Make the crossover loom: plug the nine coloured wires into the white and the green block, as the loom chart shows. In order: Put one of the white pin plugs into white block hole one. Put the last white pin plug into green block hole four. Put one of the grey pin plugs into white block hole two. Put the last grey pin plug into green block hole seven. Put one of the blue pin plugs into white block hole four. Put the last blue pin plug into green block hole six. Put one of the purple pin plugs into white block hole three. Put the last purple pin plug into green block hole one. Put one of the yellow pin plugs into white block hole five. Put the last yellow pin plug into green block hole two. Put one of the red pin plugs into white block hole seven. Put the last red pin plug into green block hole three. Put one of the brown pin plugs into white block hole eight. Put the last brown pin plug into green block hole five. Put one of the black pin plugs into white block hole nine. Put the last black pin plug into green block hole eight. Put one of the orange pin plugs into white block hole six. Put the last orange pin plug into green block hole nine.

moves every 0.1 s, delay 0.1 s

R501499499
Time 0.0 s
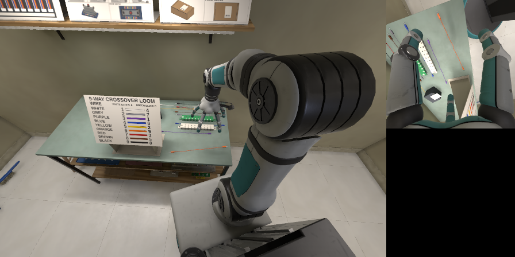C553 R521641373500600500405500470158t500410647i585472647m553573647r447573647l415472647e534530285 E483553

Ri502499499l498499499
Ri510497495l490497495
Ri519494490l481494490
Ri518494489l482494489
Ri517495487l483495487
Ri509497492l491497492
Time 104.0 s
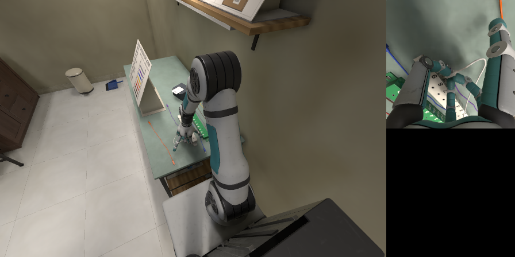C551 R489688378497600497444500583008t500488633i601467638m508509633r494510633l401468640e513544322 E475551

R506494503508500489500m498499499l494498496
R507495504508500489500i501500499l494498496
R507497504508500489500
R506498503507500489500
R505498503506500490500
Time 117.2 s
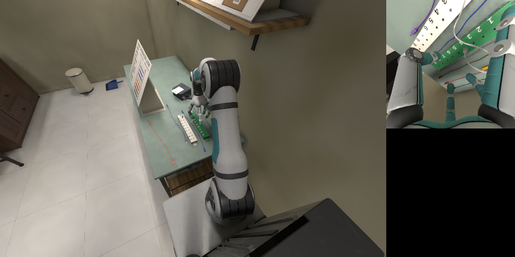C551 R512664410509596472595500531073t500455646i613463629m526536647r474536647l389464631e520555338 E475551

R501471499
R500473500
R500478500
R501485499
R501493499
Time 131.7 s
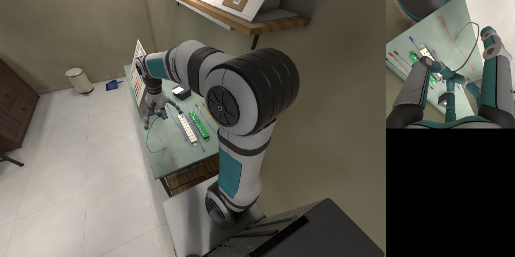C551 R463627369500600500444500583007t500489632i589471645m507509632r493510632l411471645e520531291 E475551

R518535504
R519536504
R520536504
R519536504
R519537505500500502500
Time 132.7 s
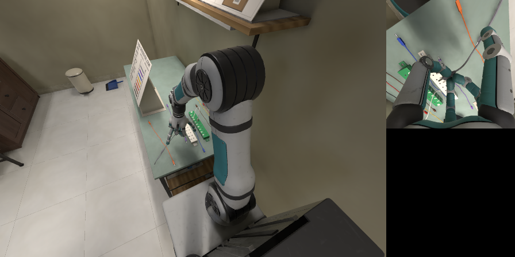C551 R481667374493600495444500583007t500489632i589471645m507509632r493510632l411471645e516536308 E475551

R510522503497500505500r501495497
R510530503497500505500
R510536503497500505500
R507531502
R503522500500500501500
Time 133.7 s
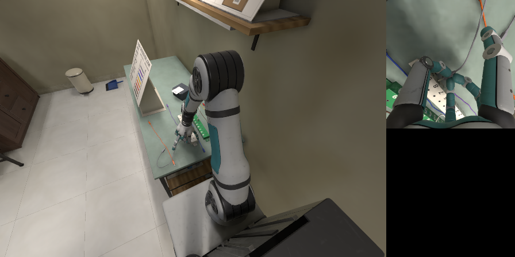C551 R485687376484598490444500583007t500489632i589471645m507509632r492510632l411471645e515544323 E475551

hold
hold
hold
hold
hold
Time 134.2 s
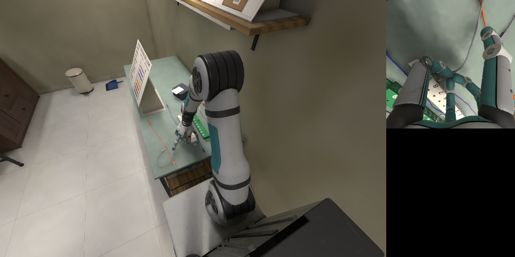C551 R485687376484598490444500583007t500489632i589471645m507509632r492510632l411471645e515544323 E475551

hold
hold
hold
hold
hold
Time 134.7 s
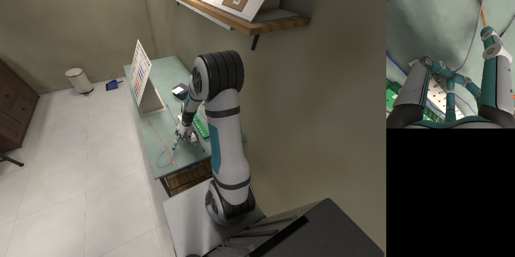C551 R485687376484598490444500583007t500489632i589471645m507509632r492510632l411471645e515544323 E475551

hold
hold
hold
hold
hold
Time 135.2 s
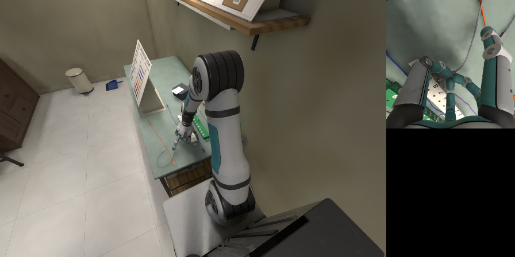C551 R485687376484598490444500583007t500489632i589471645m507509632r492510632l411471645e515544323 E475551

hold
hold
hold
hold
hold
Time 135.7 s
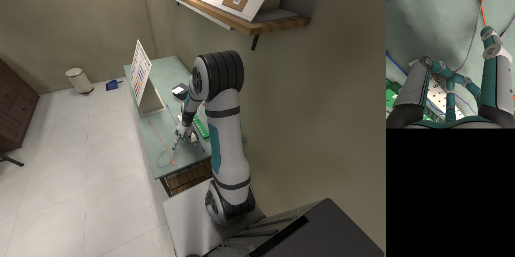C551 R485687376484598490444500583007t500489632i589471645m507509632r492510632l411471645e515544323 E475551

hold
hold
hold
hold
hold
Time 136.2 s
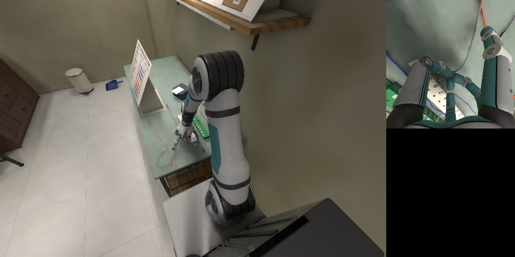C551 R485687376484598490444500583007t500489632i589471645m507509632r492510632l411471645e515544323 E475551

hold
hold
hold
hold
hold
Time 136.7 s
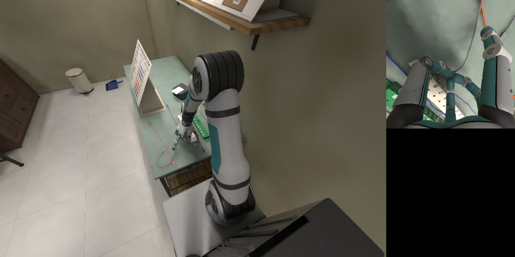C551 R485687376484598490444500583007t500489632i589471645m507509632r492510632l411471645e515544323 E475551

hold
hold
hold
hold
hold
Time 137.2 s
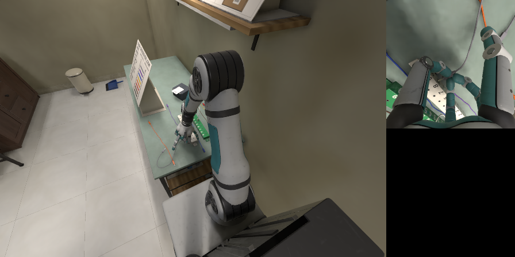C551 R485687376484598490444500583007t500489632i589471645m507509632r492510632l411471645e515544323 E475551

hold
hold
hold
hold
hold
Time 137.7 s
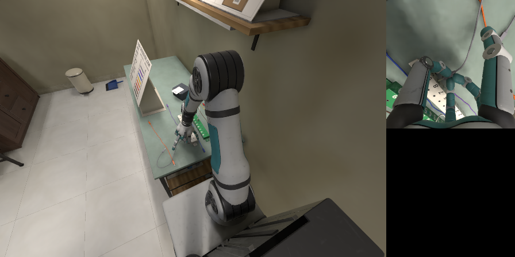C551 R485687376484598490444500583007t500489632i589471645m507509632r492510632l411471645e515544323 E475551

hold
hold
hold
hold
R502505501t500504498m500496498r500496499
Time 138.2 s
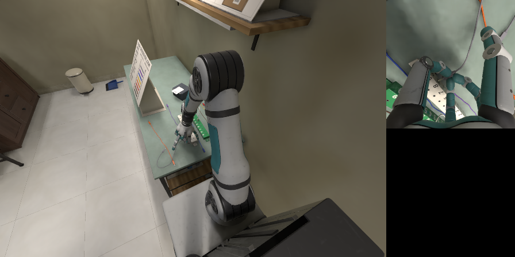C551 R485687376484598490444500583007t500489632i589471645m507509632r492510632l411471645e515544323 E475551

R503509502t500503498i501500499m501497498r500497499
R504507502i503499498m501498499r500498499l497499499
R505504502t500502498i505498497m498499499r502499498l495499498
R506503502500500500500t500502499i507498497r502499499l491498496
R506501502501500499500i507498496m498500500l491498495
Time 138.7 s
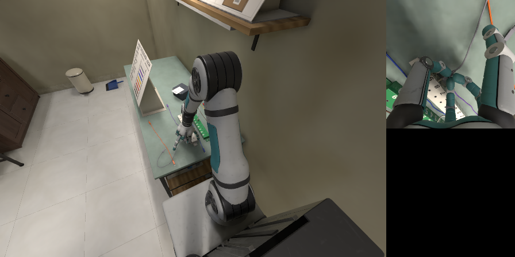C551 R487689377487599491444501583008t500489632i594469643m508509633r493510632l407469643e514545325 E475551

R505497502504500496500i506498496m498499499l492498496
R505493502506500492500i505498497r500499499l494499496
R505493501507500490500i505498497l495499497
R505494502507500490500i504499498
R506494503507500490500i503499498l493498496
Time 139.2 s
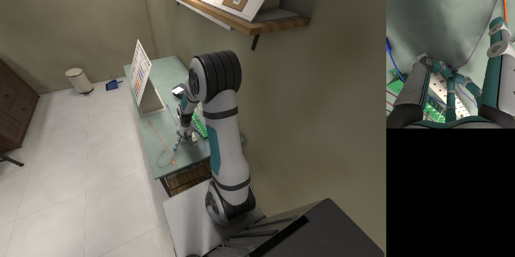C551 R490687379502600501444500583006t500490632i603466638m507509632r493510632l402468640e512543321 E475551

R506495503507500490500r501499500
R506497503507500490500t500500501i509497492m499500501r500500501l489496491
R506498503507500490500t500504501m497497501r502497501l491497492
R506498503506500491500i507498494r503496500
R505499503506500492500t500505500m496495501r504496499
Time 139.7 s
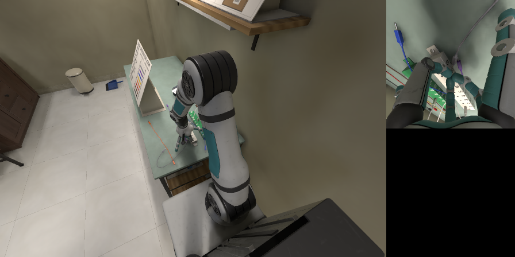C551 R493685381520597514444500583002t500493633i612464630m506507634r493508634l388464630e509543319 E475551

R503499501504500495500m496496501r505495501
Rt500502499i498501501m497498497r503498498l501500501
Rt500503498i496501504m496497497r503498497l503501503
Ri495501504r503498496l504502504
Ri496501504l505502504
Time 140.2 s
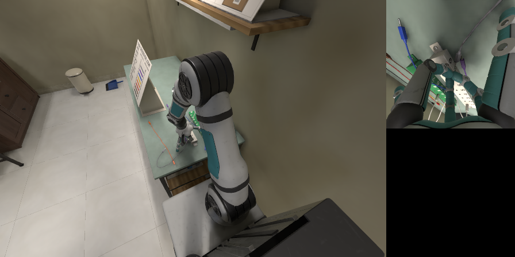C551 R494685381524596517444499583000t500494633i610464632m506505635r493506634l390464632e508543318 E475551

Rl504501503
Ri498501502l503501502
Ri501500499
hold
Ri501500499
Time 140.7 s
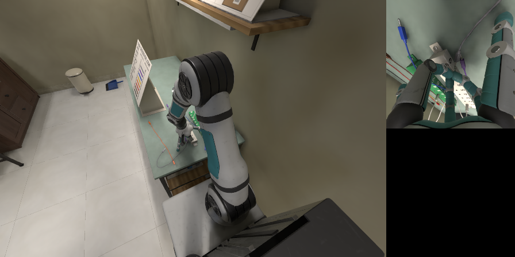C551 R494685381524596517444499583000t500494634i608465634m506505635r493506634l395466635e508543318 E475551

Ri499501501
Rt500502498i498501502m497497497r503498497
hold
Ri499500500
Ri502499498
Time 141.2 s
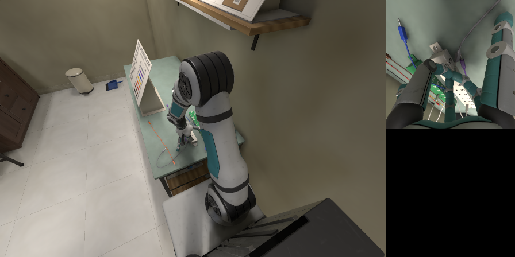C551 R494685381524596517444499583000t500494633i606466635m506505635r493506634l395466635e508543318 E475551

Ri501499499
Ri499500501m497498498
hold
Ri499500500
Rr502498498
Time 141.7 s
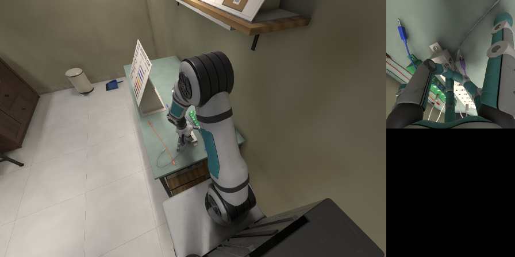C551 R494685381524596517444499583000t500494633i606465635m506505635r493506634l395466635e508543318 E475551

Rt500502498i500501500
hold
Ri499500501
hold
hold
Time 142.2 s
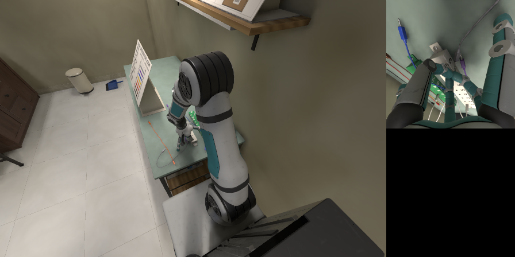C551 R494685381524596517444499583000t500494633i605466635m506505635r493506634l395466635e508543318 E475551

hold
hold
hold
hold
hold
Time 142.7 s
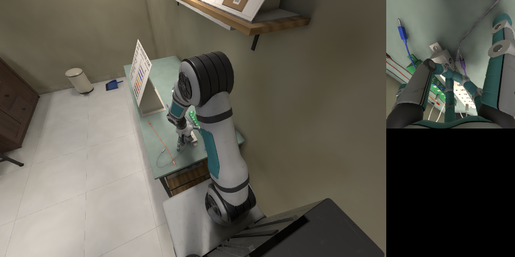C551 R494685381524596517444499583000t500494633i605465636m506505635r493506634l395466635e508543318 E475551

hold
hold
R501485500m497499498
R501470500t500498499i502500499m499501498r501501498l499499499
R502459499t500491499i505499496m504507498r497506498l496498497
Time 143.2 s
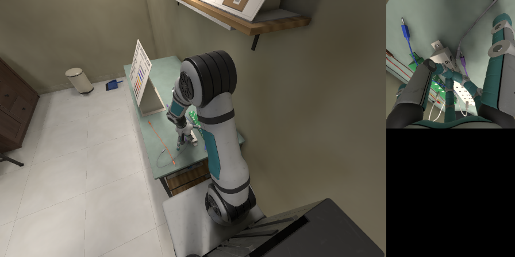C551 R494679381524596517444499583000t500493633i606465635m506505635r493506634l394466635e510540314 E475551

R501454499t500485500i506498494m507512498r494510499l494498496
R496452497499498501500t500487500i505498495m507512499r494510500l494498495
R488454494498496502500
R473465487496491505500t500498500m502503500r499503500
R460478480493485507500r500501500l497499497
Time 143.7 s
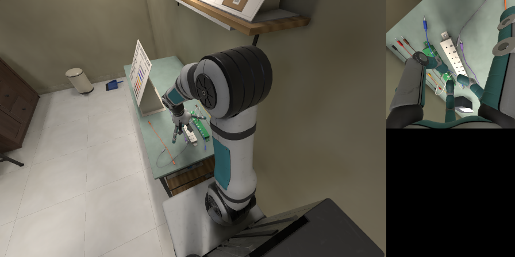C551 R487655378519597516438499578027t500478632i612463629m513518633r487517633l389464631e517533299 E475551

R451489476491482508500
R448498476490482509500t500501500m499499500
R453511478490483508500l498500498
R461522482492486507500
R475532488495491504500
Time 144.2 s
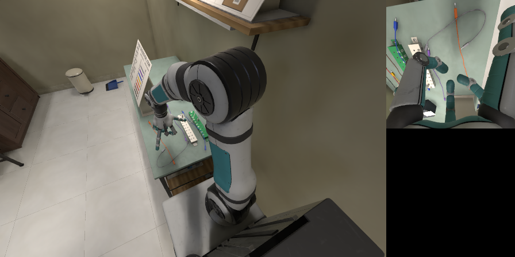C551 R461657366502600503416500555026t500479632i612463629m513517633r487517632l389464631e511535300 E475551

R488539494497495502500
R497543497498498502500l497499497
R501541499
R502532500
R501522499l498499498
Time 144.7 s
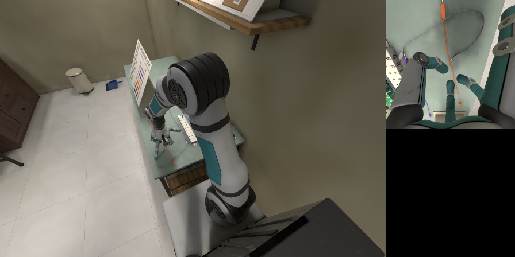C551 R457678364500600500414500551026t500479632i612463629m512517632r487517632l388464630e502541311 E475551

R501511499
hold
hold
hold
hold
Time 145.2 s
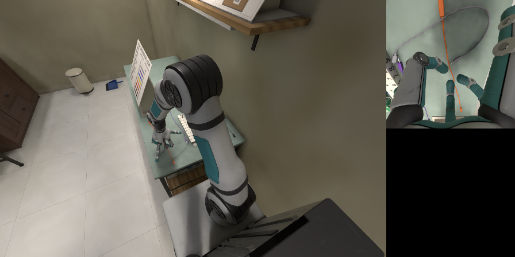C551 R457681364500600500414500551026t500479632i612463629m512517632r487517632l387463629e501542313 E475551

hold
R502499500
hold
hold
hold
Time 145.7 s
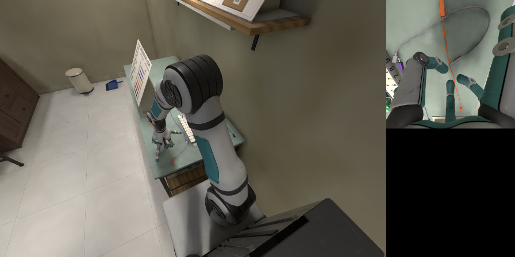C551 R457681364500600500414500551026t500479632i612463629m512517632r487517632l387463629e501542313 E475551

R496510493
R492521487
R493525488
R495523492
R499518496
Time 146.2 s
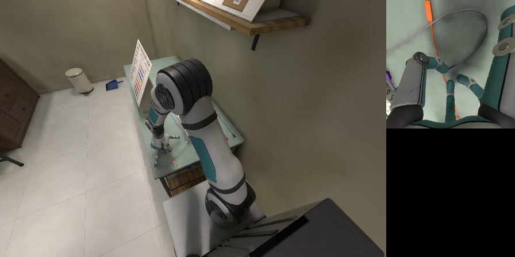C551 R454692360500600500414500551026t500479632i612463629m512517632r487517632l387463629e495547316 E475551

R501512499
R501505500
hold
Rt500503500m498498500r502498500
Rt500504500m497497500r503497500
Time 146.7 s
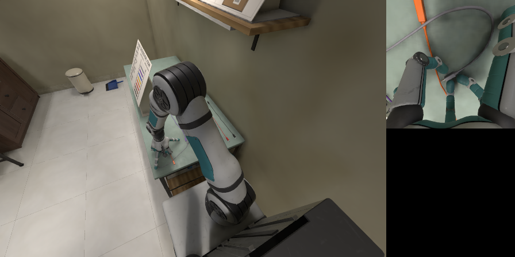C551 R454695360500600500414500551024t500480632i612463629m512516632r487516632l387463629e493548317 E475551

Rt500504501
Rt500504501m497497501r503497501
Rt500504501m498497501r503497501
Rt500504500m497496500r503496500
Rt500505500m497496500r503496500
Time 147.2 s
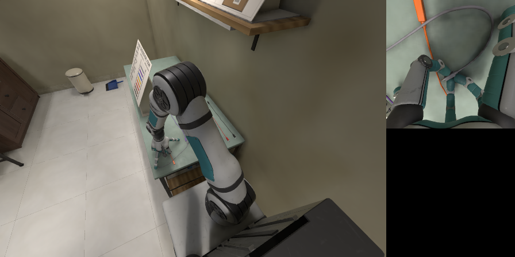C551 R454695360500600500414500551011t500487632i612463629m508511632r492511632l387463629e493548317 E475551

Rt500505500m497496500r503496500
Rt500500499m500500499r500500499l501500500
Rt500502497i497501503m499498497r501498497l503501503
Ri495502504l505502504
Rt500503499i494502505m498498499r502498499l504501504
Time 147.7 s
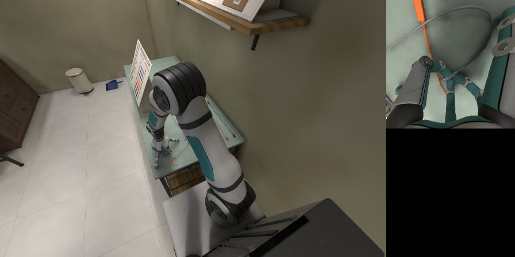C551 R454695360500600500414500551008t500488632i610464632m507510632r493510632l390464632e493548317 E475551

Rt500502499i494502505l504501503
R502500499500499500500i495502504l506502505
Ri494502505l506502505
hold
R501493498t500503499i494502505m498497498r502497498
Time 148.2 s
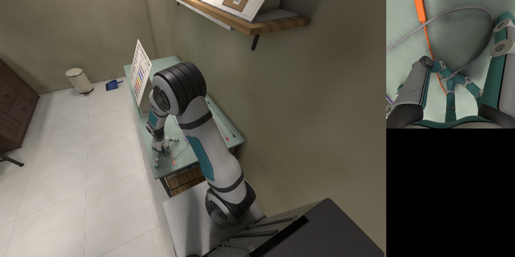C551 R454695360500600500414500551008t500488632i607466634m507510633r493511632l393465634e493548317 E475551

R501480497
R501466496t500503498i494502504l503501503
R501455494i495501503l503501502
R501451492l501500501
R501450491i496501502
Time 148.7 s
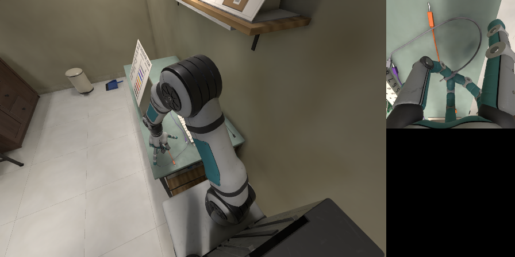C551 R454676357500600500414499551008t500489632i598468640m507510633r493510633l400468640e502539306 E475551

R501451489
R501452485i496501502
R501454482
R501455479
R502456477
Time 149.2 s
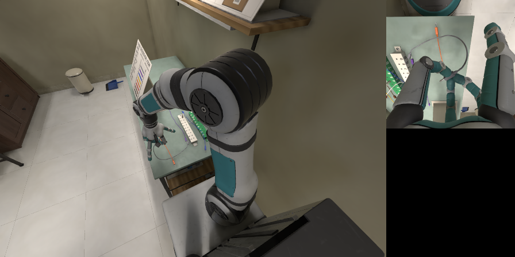C551 R454650348500600501414499551008t500489632i594469643m507510633r493510633l399467639e517531290 E475551

R502457476
R501457479499501500500
R500457482499503500500
R499474497499505500500
R498504520500507500500
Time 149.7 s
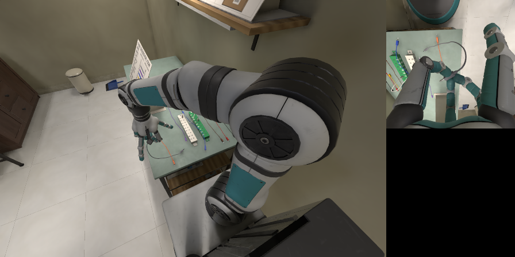C551 R453628340499600501416499554008t500489632i594469643m507510633r493510633l399467639e527529280 E475551

R497525537499508499500
R497530541499508500500
R497531539500508500500
R498530538501508500500
R498530538501508501500
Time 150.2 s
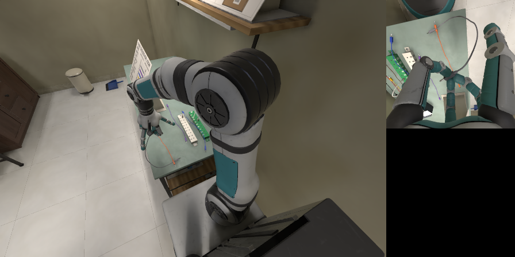C551 R451644360501600499425501567008t500489632i594469643m507510633r493510633l399467639e513533296 E475551

R499530539501508501500
R503530538501508501500
R510530536500508502500
R523530532498508504500
R539529527496508506500
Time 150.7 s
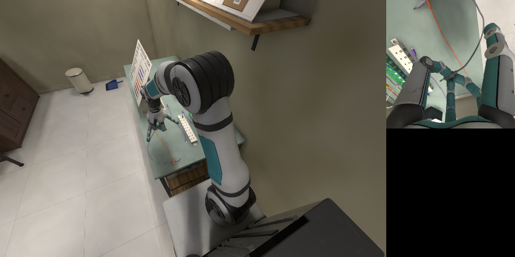C551 R456662380497600497437501577008t500489632i594469643m507510633r493510633l399467639e506541313 E475551

R548527522495506507500
R549527517495505508500
R541529513497504506500
R527534511498502504500
R514532509
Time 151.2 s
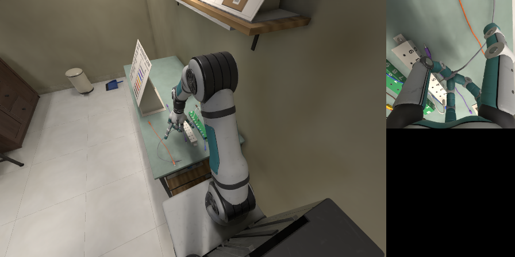C551 R477679390484598489444500583008t500489632i594469643m507510633r493510633l399467639e512547327 E475551

R506526506
R502516503t500502499m498496497r502497497
R501506501
hold
hold
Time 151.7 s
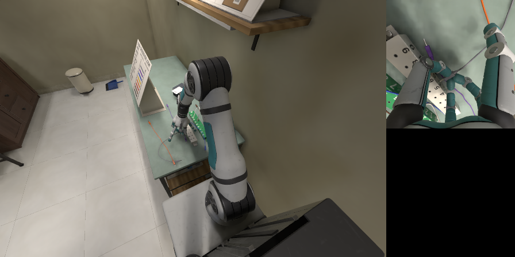C551 R478687391484598489443500582008t500488632i594469643m507510632r493510632l399467639e511551332 E475551

hold
hold
hold
hold
hold
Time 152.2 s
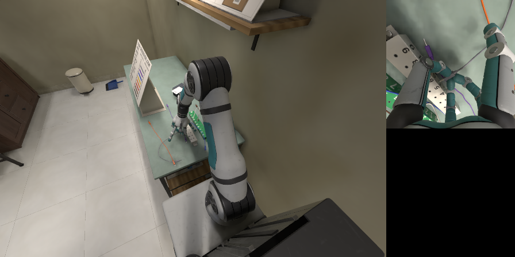C551 R478687391485598489444500583008t500488632i594469643m507510632r493510632l399467639e511551332 E475551

hold
hold
hold
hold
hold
